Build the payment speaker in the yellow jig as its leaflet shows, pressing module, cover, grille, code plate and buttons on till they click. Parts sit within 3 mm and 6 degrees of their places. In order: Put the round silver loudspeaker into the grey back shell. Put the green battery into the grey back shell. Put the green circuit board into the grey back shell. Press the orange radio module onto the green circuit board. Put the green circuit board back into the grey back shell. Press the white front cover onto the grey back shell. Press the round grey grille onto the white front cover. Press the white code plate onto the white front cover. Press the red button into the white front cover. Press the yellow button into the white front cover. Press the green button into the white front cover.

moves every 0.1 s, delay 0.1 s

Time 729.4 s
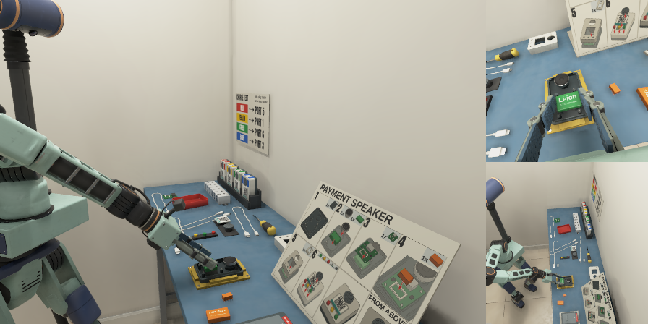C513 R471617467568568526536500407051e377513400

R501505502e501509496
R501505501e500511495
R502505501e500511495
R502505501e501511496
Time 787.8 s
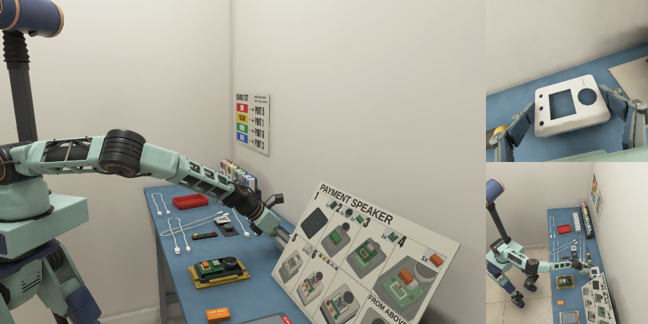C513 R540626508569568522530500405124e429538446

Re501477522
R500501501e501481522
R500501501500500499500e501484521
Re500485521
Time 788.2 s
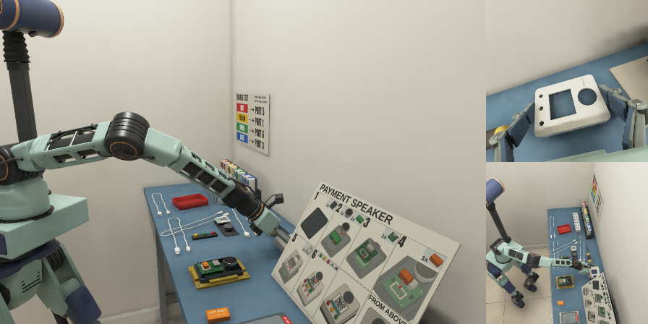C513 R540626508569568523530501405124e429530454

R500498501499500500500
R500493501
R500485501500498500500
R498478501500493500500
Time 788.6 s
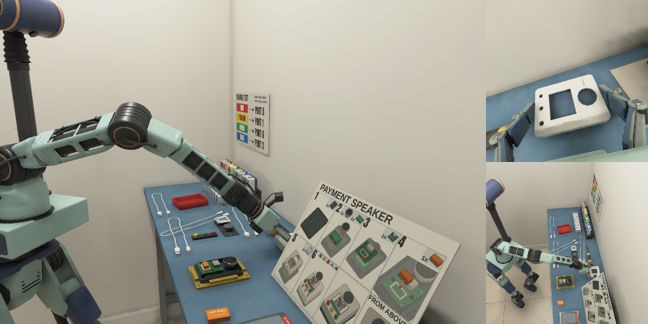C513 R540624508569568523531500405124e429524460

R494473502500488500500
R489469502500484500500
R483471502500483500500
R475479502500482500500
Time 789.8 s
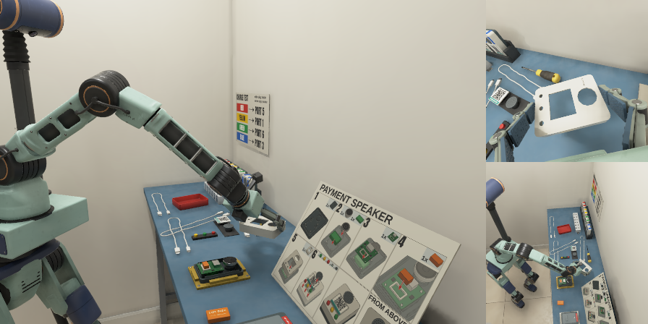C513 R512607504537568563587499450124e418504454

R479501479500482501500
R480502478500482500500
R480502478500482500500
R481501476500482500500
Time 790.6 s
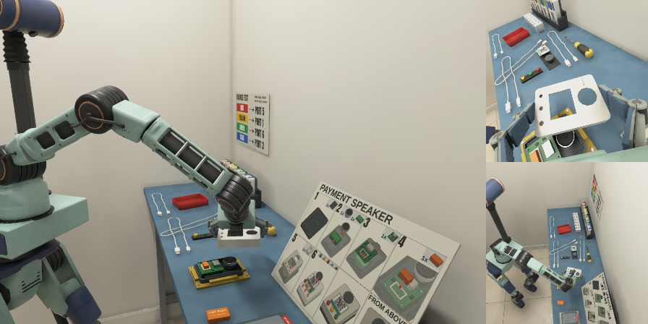C513 R494607486501568573600500499124e420513444

R479504475500483501500e511516509
R480507476500484500500e509517503
R482510479500485500500e507518501
R487513484500488500500e508519503
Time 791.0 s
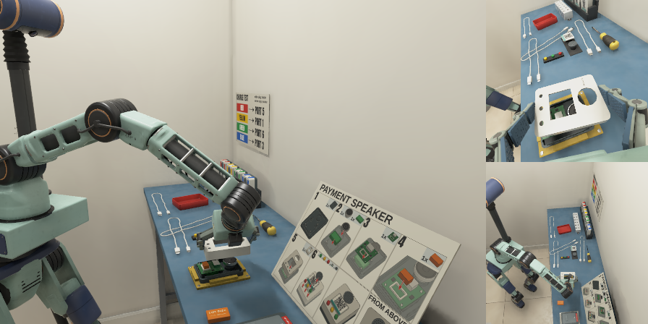C513 R484609474481568571596500527124e424519447

R493513491500492500500e507516505
R497510497
R499506500
hold
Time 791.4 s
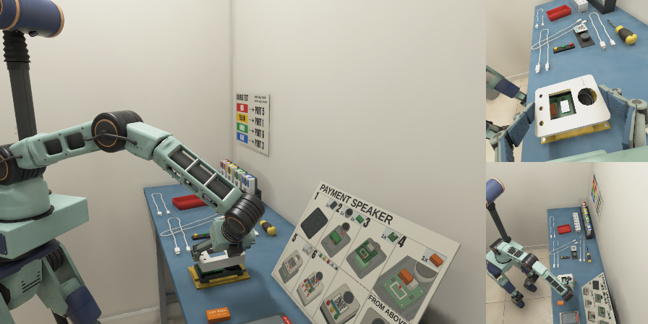C513 R481614470474568568593500536124e426525448

hold
hold
R500500499
R500501498500501500500
R499502498
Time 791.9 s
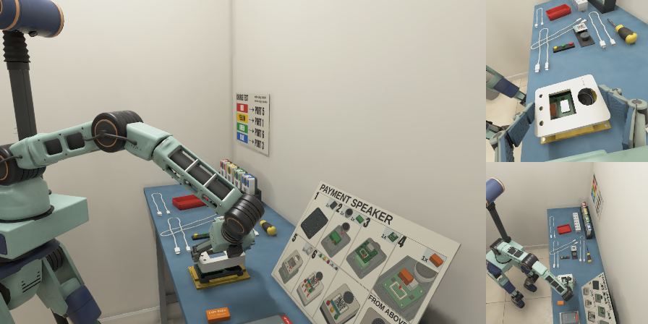C513 R481614470474568568593500536124e426525448

R498504500
R498505501
R499506502
R499505502
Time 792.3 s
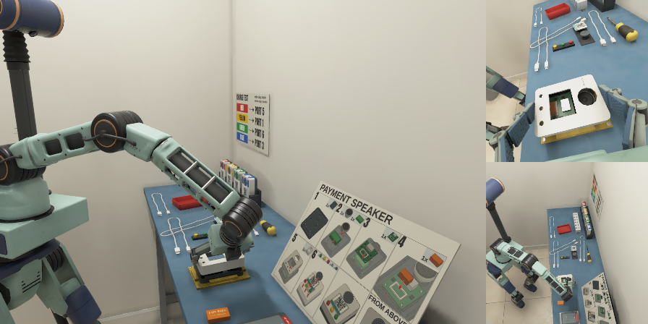C513 R480616470474568569594500535124e426525447

R499505502
R499505501
R499506501
R499505501
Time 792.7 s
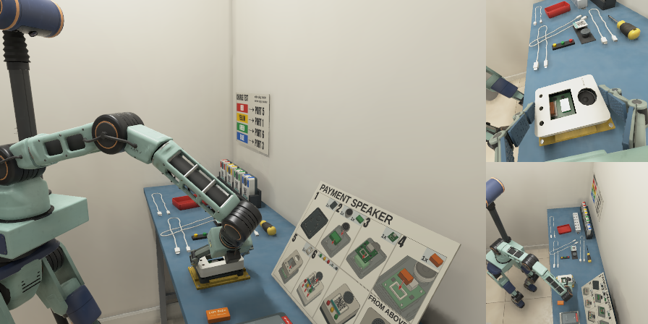C513 R480619471474568569594500535124e427526448

R499505501
R499505500
R500505500
R500506500
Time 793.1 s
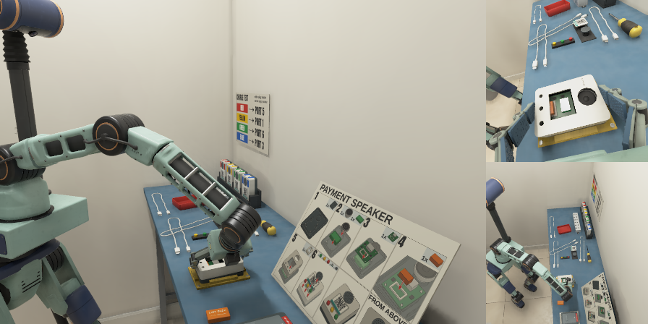C513 R480620471474568569594500535124e427527448

R500508500
R500510500
R500510500
R501501500500500500500
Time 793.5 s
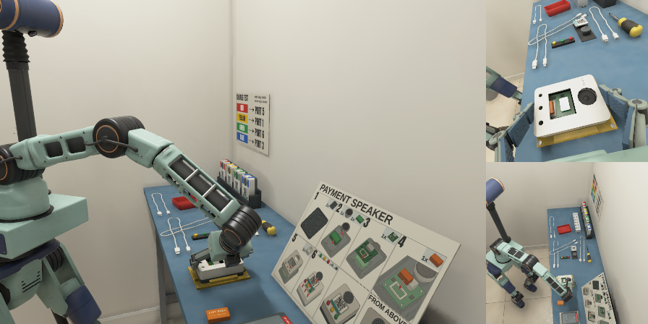C513 R480621471474568569594500535124e427529448

R500500500
hold
hold
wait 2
R500501500499500500515
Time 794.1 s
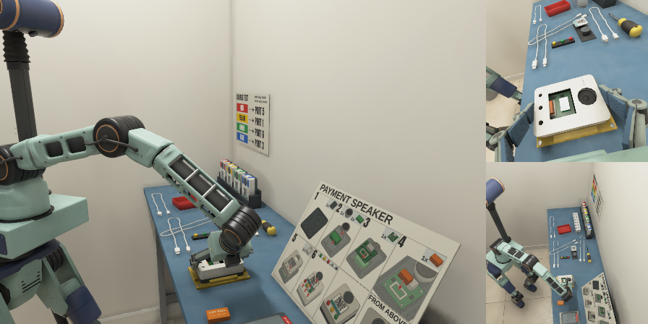C513 R480621471474568569594500535124e427528447

R499501500499500500513
hold
hold
hold
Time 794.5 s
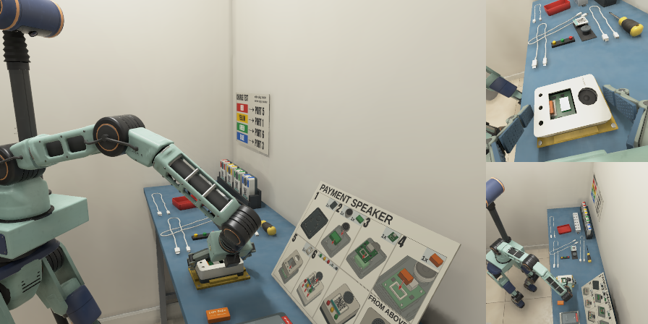C513 R480621471474568568594500535137e427528448

hold
R500491500
R500482501500501500500
R500475507500504500500
R501473516500507500500
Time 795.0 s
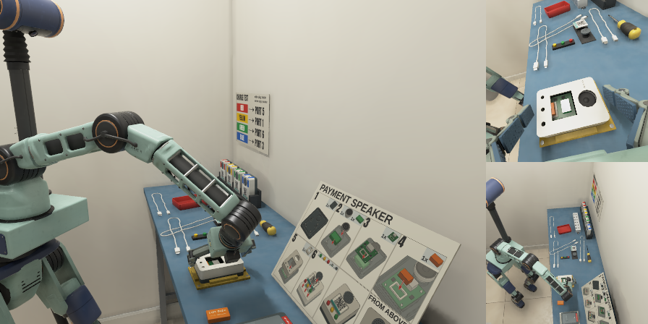C513 R480617471475568569594500535137e426525448

R501477532499510500500
R501484544499512500484
R501490551499514500500
R501496551499515500468
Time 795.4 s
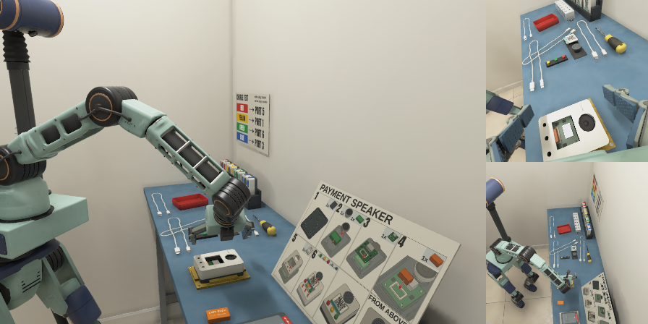C513 R480608484485569571598500520136e422509454

R501498553499515500500
R501499552499516500473
R500499552499516500500
R500500552499516500474
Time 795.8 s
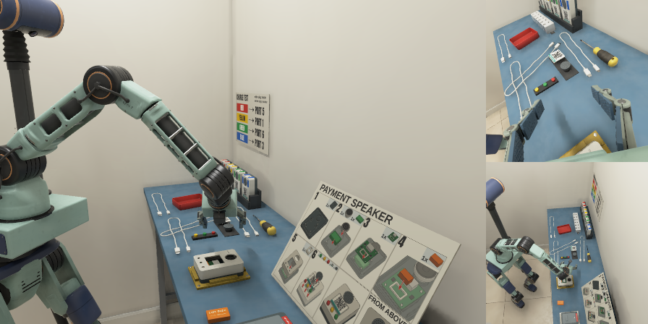C513 R482607504500570571600500500102e417498464

R501501552499516500500
R501503551499515500474
R500506547499513500500
R500510541499511500500
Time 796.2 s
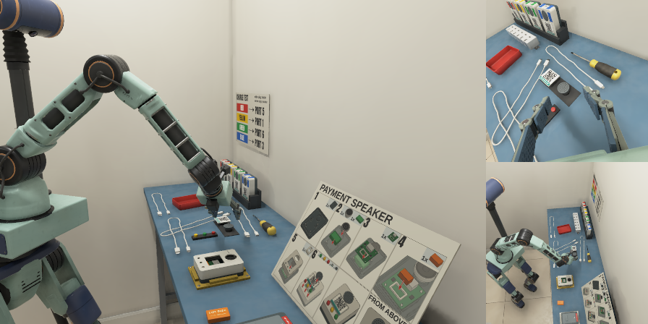C513 R483607529519571568596500473067e413492473

R501515529500509500500
R500518517500507500500
R500514507
R500508502500501500500
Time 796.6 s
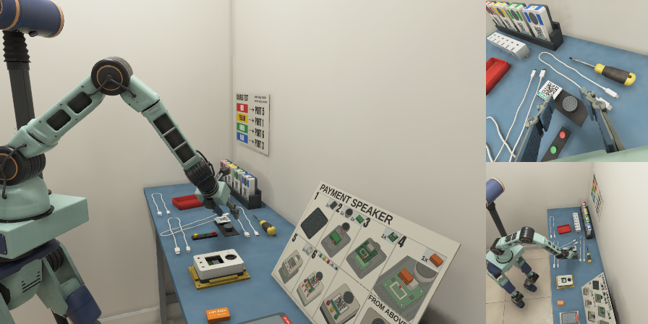C513 R483613542527572564592500461056e415494478

hold
hold
hold
R501505500
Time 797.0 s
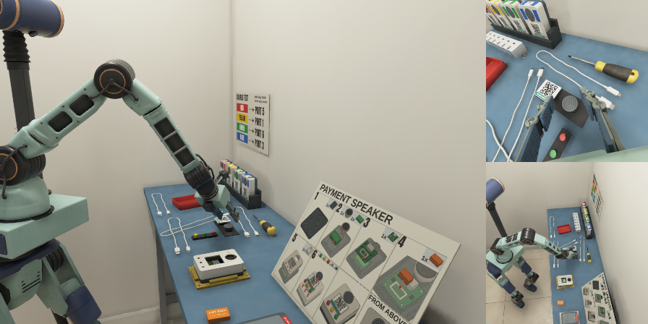C513 R483616543528572563591500459056e416495478

R501510501
R500511501
R500509500
R500507500
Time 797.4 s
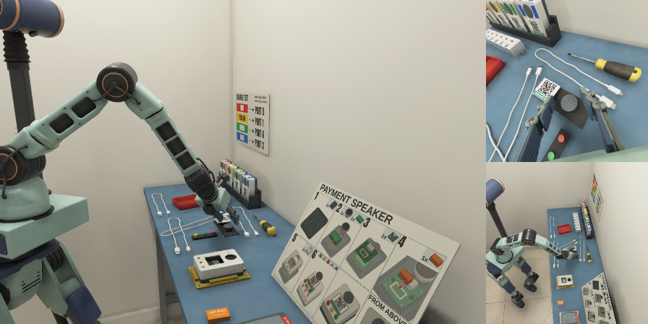C513 R483619544528572563591500459056e418498478

R500505500
hold
hold
R500500500500500500460
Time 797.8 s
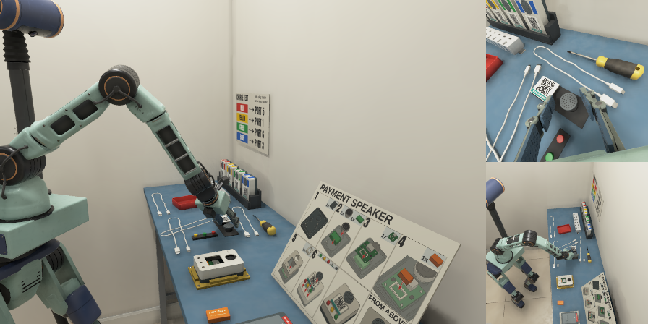C513 R483621544528572563591500459056e419499477

R500500500500500500460
R500500500500500500460
R500500500500500500460
R500500500500500500490
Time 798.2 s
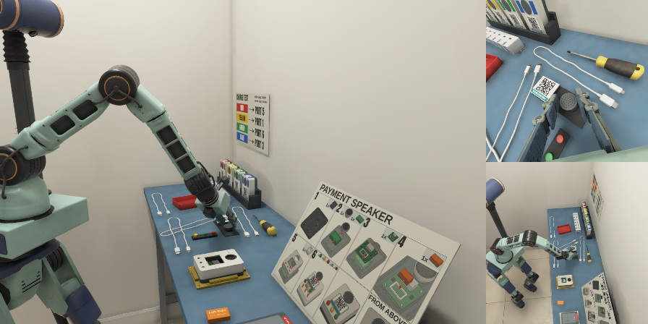C513 R483621544528572563591500459036e419499477

R500500500500500500490
R500500500500500500490
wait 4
R500495500
R500488499
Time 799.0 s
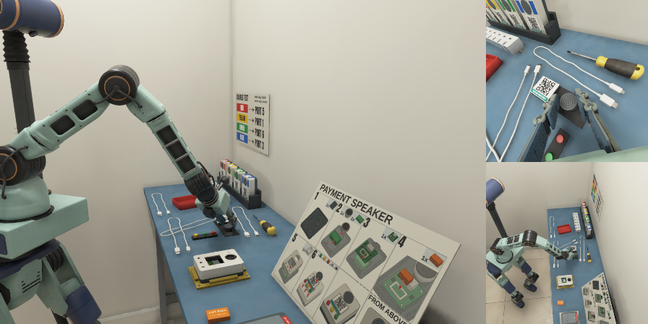C513 R483621544528572563591500459036e419499477

R500479495500503500500
R501472489500507500500
R502472475500510500500
R503477462500513501500
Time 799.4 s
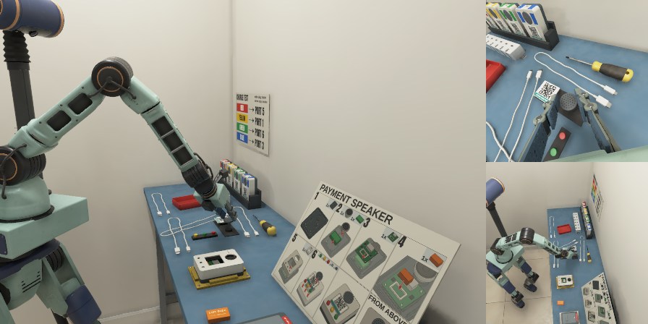C513 R484613541532572562589500455036e413492477

R503486454500514501500
R503493450500515500500
R503498449500516500500
R504500450500516500500
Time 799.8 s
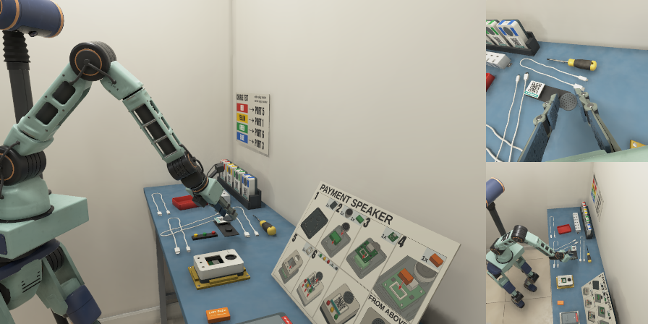C513 R484606522544572554577500437036e405484470

R504501450499516500500
R503501450499516501500
R503501450500516501500
R504501450500515500500
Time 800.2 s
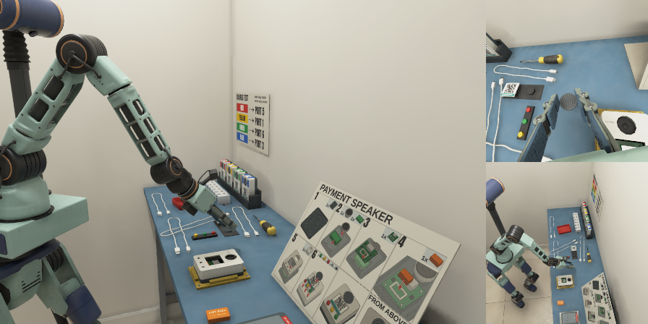C513 R485606500556572542560500420036e401481466

R503501452499514500500
R502502458500512500500
R502504466500509500500
R503506474499506500500
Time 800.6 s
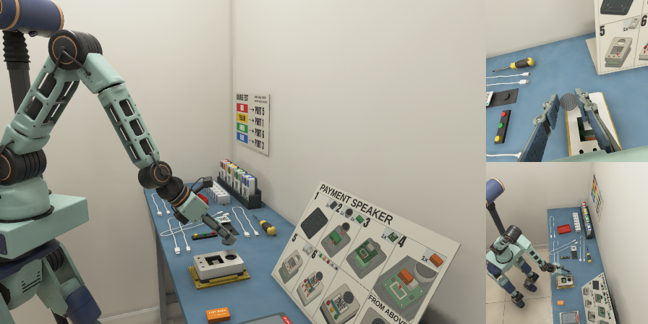C513 R486606482562572530543500410036e399480464

R502506486499504500500
R500506496
R500504501500500500500
hold
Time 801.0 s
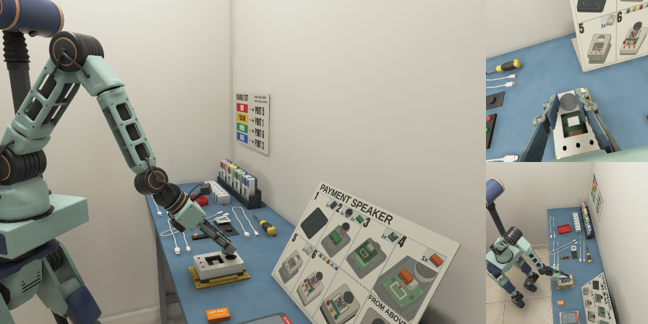C513 R486609472565572525536500407036e400481463

hold
hold
R501500500
R503501500
R504502501
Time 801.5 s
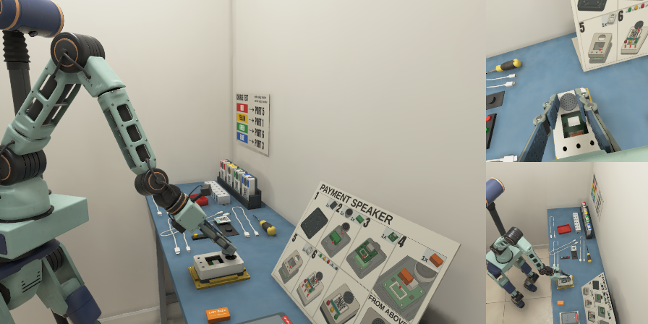C513 R486609472565572525536500407036e401481463

R503504501
R501505501
R501506501
R501505501
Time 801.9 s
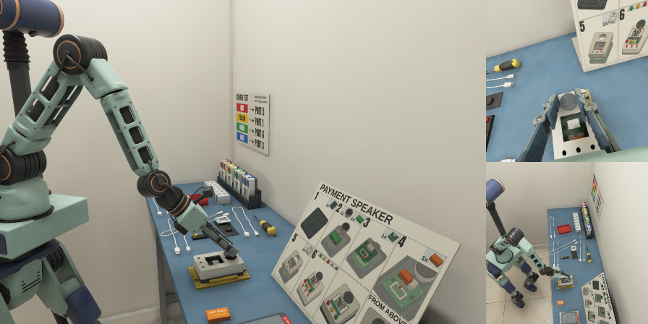C513 R487610473565572525536500407036e402483463

R501505501
R501505501
R501505501
R500505501
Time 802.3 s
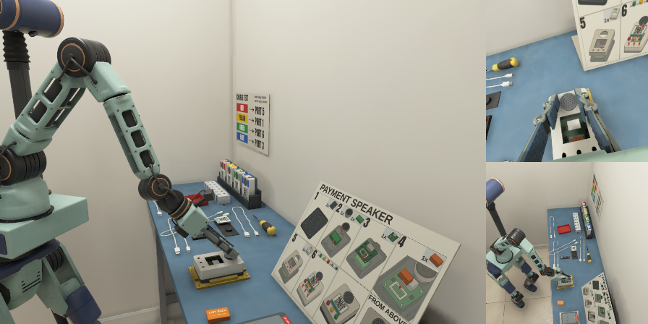C513 R488613473565572525536500407036e404484463

R500506500
R500507500
R501501500500500500500
hold
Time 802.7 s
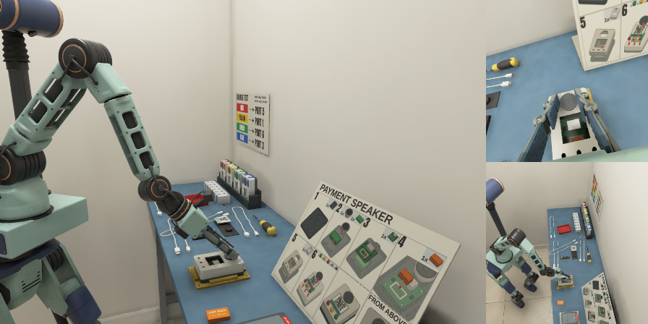C513 R488613473565571525536500407035e405485463

hold
hold
hold
hold
R500500500
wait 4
R500500500500500500515
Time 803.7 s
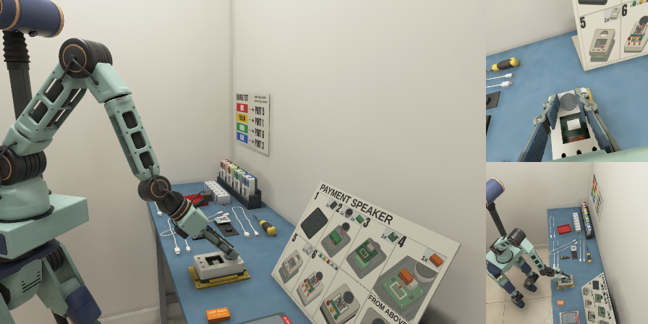C513 R488613473565571525536500407036e405484464

R500500500500500500510
hold
hold
hold
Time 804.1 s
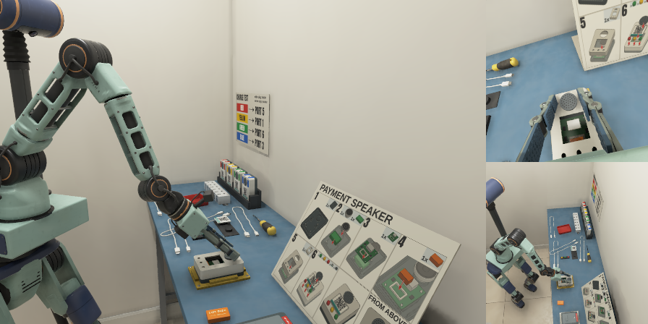C513 R488613473565571525536500407046e405484464

hold
R501496500
R500491503500500501500
R498486514
R495485527500500500513
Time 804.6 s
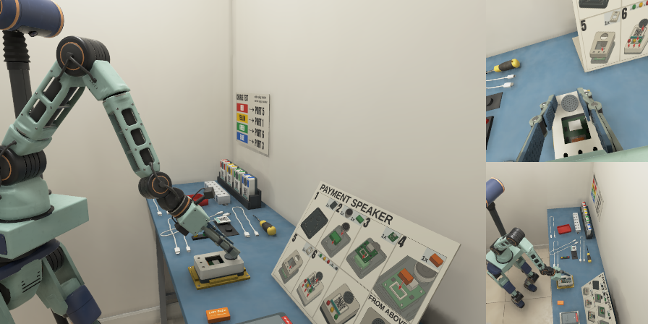C513 R488610474565572525536500407046e403483464

R493489540
R491494549500500500525e492492539
R490498552e492495548
R491499554e491498553
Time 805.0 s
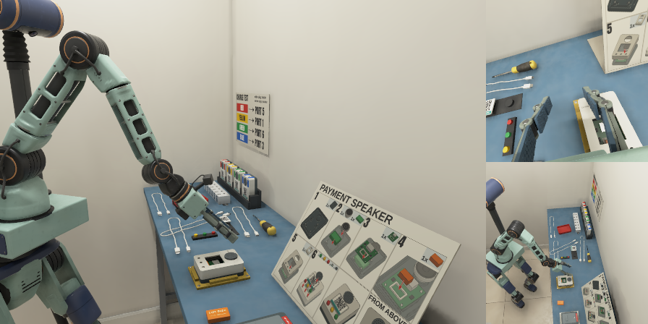C513 R485606492565572525536500407072e399479475

R491500552e489500550
R491501552e486502548
R490501552499501501500e484504547
R490500553e481505545
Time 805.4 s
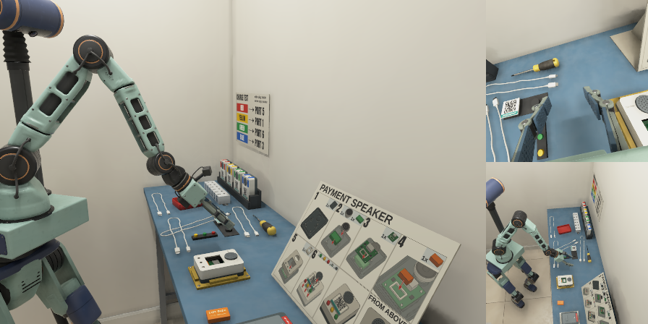C513 R482606515565572525536500407072e395479497

R491500552500500500500e481506540
R491501553e480509540
R491502552e479510539
R490504552e481513536
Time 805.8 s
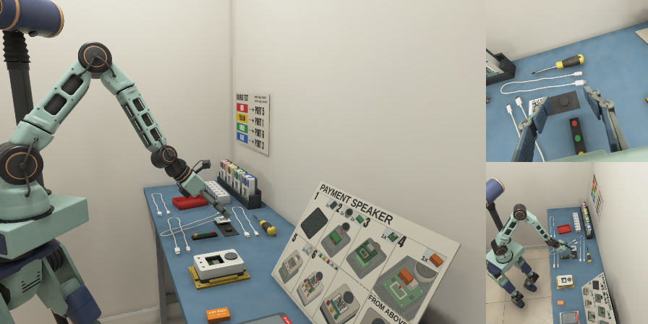C513 R479606539565572525536500407072e388482515

R492510546
R493517540
R495522527
R497522513
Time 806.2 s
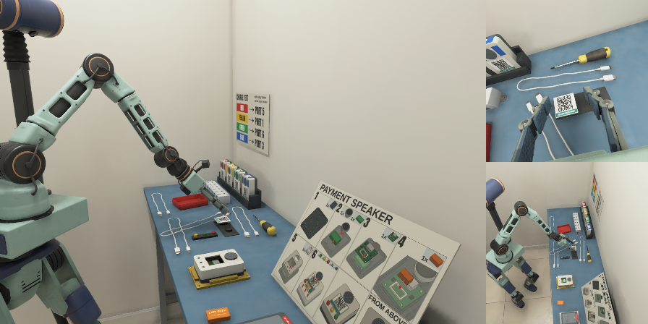C513 R477610556565572525535500406072e382489530

R499516504
R499509502
R499504501
R500501500
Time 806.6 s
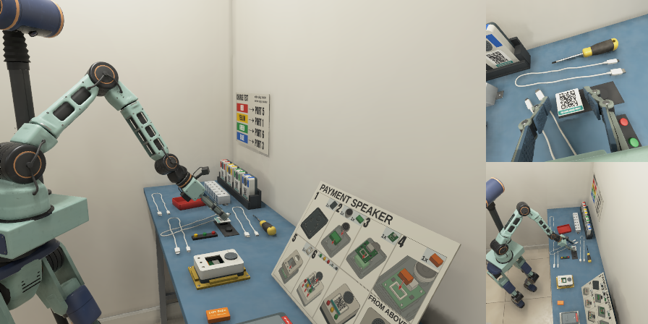C513 R476618560565572525535500407072e382495536

hold
hold
R501504501
R503508501
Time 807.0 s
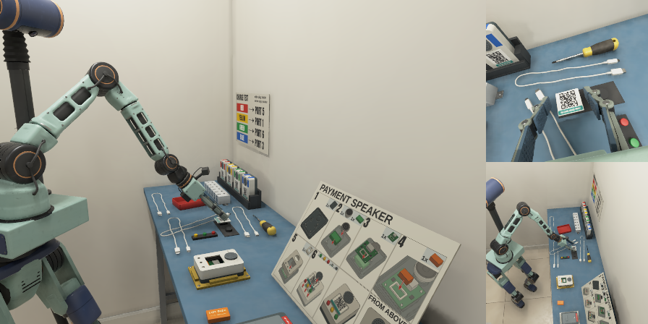C513 R476618560565572525536500407072e382495536

R503508500
R501505500
hold
hold
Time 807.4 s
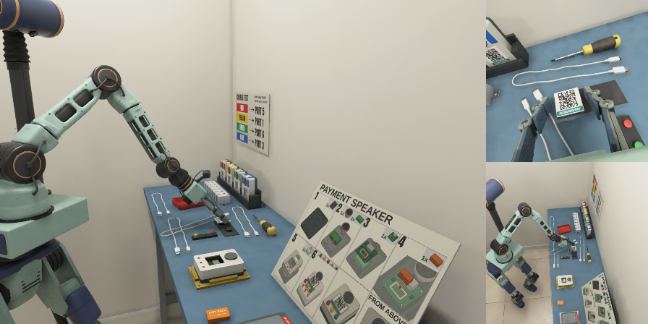C513 R477621560565572525536500407072e384497538

R500500500500500500460
R500500499500500500460
R500500500500500500460
R500500500500500500460
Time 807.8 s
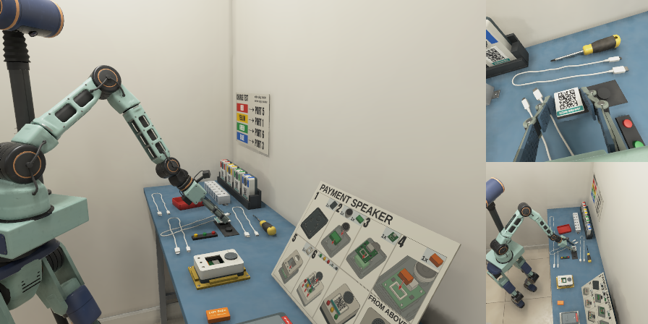C513 R477621560565572525536500407061e384498538

R500500500500500500490
R500500500500500500490
R500500500500500500490
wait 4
R500495500
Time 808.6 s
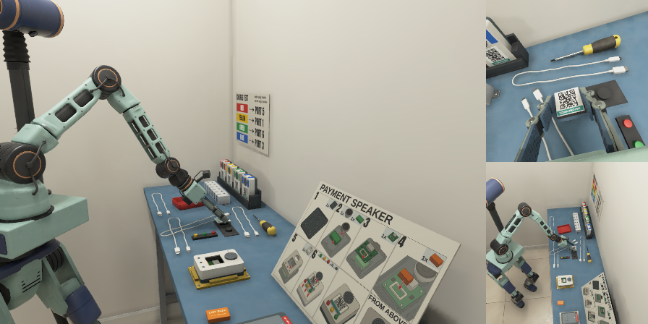C513 R477621560565572525536500407055e384498538

R500488499
R500478495
R500471489
R501471476
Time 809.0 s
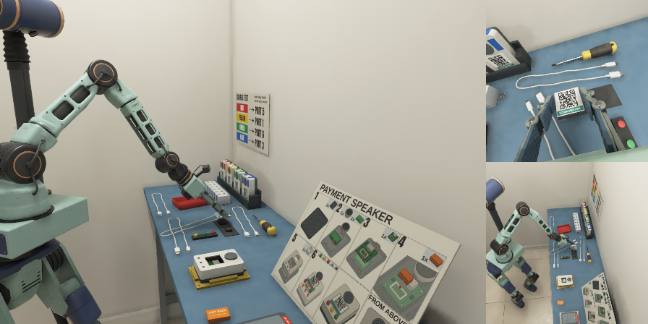C513 R477614559565572525536500407055e382493535

R502475462
R502485455e510478464
R502492451
R502497450
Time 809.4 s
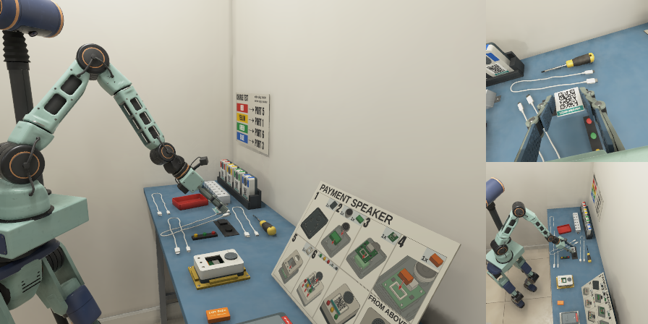C513 R477605542565572525535500406055e383482521

R502500450
R502500449
R502500450
R501500450
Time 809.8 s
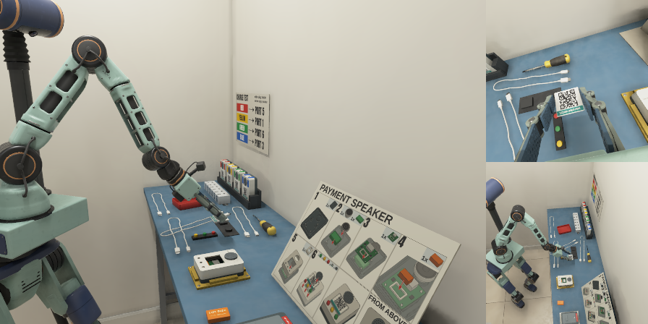C513 R477604520565572525536500407055e388478508

R501500450
R502500450
R502500449
R502501449
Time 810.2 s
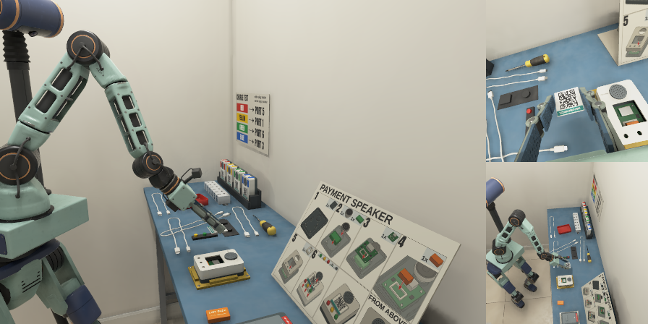C513 R476605498565572525536500407055e392477496

R501502450
R501504452
R502506456
R501510468
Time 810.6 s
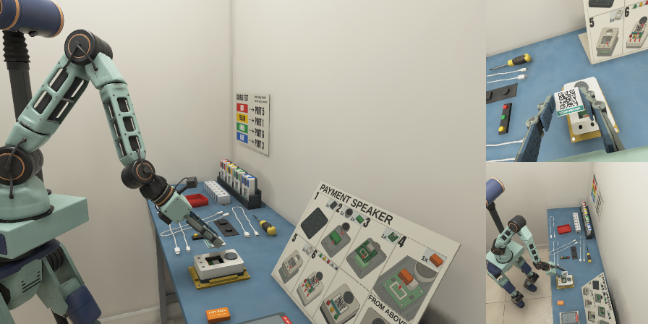C513 R476606476565572525536501407055e397478485

R501513479
R500511490
R500507497
R500503500
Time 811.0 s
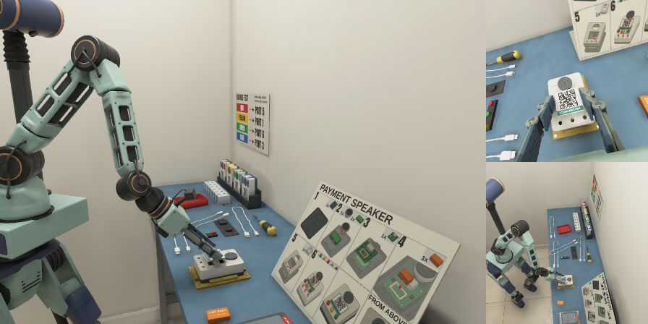C513 R476610468564572525536501407055e403482481

hold
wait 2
R500501501
R501502501
R501504502
